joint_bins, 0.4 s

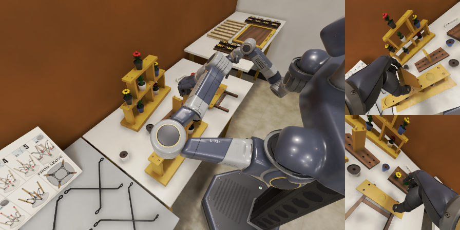R joints 78 50 -55 103 54 -88 -6, 462 -399 193, 0 0 -100, 100 9 0, 52, tips 15 1 124, 15 92 126, 6 43 74, -10 40 66, -22 39 59. L joints 18 98 -72 103 65 -99 77, 462 10 321, -1 0 -100, -100 5 1, 36, tips 15 -11 124, 15 -78 125, 7 -45 62, -11 -43 56, -22 -42 51. Torso joints 521. Base. Camera 202 530 846, 37 -55 -74, -84 -54 -2

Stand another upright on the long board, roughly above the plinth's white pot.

128 128 128 128 128 128 128 139 128 128 128 128 128 128 128 128 128 128 128 128 128 128 128 131 116 115 139 109 135 141 55 129 128 127 128 128 128 128 128 128 128 128 128 128 128 128 128 128 128 128
